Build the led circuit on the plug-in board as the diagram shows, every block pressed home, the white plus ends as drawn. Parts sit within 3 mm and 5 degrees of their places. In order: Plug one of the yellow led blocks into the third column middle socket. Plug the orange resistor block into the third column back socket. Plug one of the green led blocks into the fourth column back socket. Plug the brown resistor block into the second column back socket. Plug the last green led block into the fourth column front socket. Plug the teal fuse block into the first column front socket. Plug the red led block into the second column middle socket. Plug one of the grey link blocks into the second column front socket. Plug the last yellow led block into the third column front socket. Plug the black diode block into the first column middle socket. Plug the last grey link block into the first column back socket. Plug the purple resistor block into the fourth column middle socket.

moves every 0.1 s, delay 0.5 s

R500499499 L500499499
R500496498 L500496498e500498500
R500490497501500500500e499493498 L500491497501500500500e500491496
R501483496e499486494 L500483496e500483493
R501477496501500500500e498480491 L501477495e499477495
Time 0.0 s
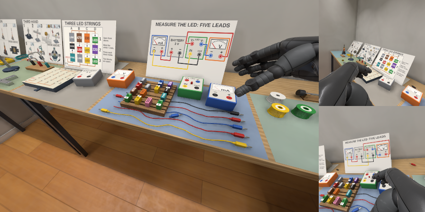C542 R543532307431565533539496592096t515488623i521606624m504606625r487607622l472604602e623554251 L413521299528560575575535444096t515512623i521394624m504394625r487393622l472396602e362547217 E505522

R501473497e498475490 L501473496e499476501
R500469498e496472492 L501469498501500500500e501484518
R500472499500500500500e497473492 L500471500e502486519
R500477500e498476491 L500476500e501482507
R501479500e498478491 L501478499e501481502
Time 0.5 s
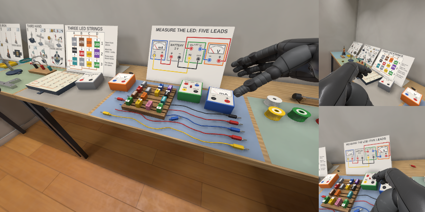C540 R543532310431564533539495592096t515488623i521606624m504606625r487607622l472604602e623556253 L413522302528559576575535444096t515512623i521394624m504394625r487393622l472396602e362548220 E505522

R501478498e498478491 L501479498e501479499
R501477499e498476491 L501477499e501479501
R500479499e498477491 L500479500e501479499
R500478500e498476491 L501478500e501480501
R501476500e498475492 L501476500e502480503
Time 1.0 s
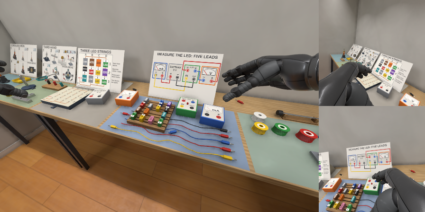C535 R544536321431564533539495592096t515488623i521606624m504606625r487607622l472604602e623559259 L414526313529559576575536444096t515512623i521394624m504394625r487393622l472396602e363555235 E505522

R501478500e498476493 L501477499e502480503
R500481500e498480494 L500480500e502483503
R500481500e498480495 L500481500e502484502
R501482500e498481495 L500481500500500500500e502485503
R501484500e498483495 L501483500e502486502
